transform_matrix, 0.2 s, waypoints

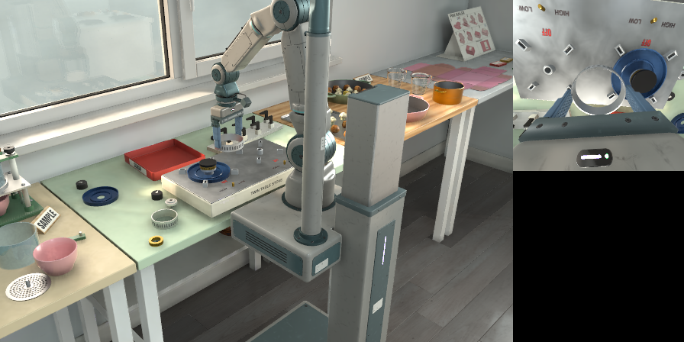R 403 18 146, -1 0 -100, -17 99 0, 96. Base. Camera -801 1013 795, 66 -61 -44, -69 -73 -1
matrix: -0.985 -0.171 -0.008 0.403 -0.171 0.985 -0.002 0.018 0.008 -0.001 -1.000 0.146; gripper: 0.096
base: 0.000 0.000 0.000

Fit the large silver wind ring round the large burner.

matrix: -0.985 -0.172 -0.010 0.396 -0.172 0.985 0.003 0.075 0.009 0.005 -1.000 0.146; gripper: 0.085
